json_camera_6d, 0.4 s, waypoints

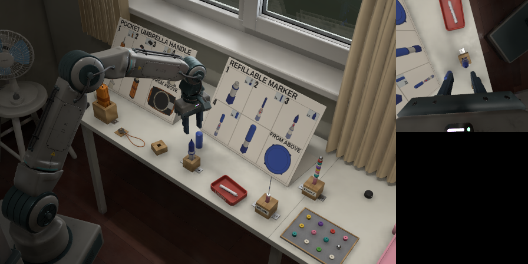R -17 -17 1565, 0 76 65, -82 38 -43, 41. Camera 1887, 0 -76 -65
{"arm": {"position": [-0.017, -0.017, 1.565], "rotation": [0.575, 0.531, -0.622, -0.818, 0.378, -0.433], "gripper": 0.041}}

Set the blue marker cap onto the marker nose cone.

{"arm": {"position": [-0.004, -0.053, 1.615], "rotation": [0.991, 0.082, -0.105, -0.133, 0.648, -0.750], "gripper": 0.044}}
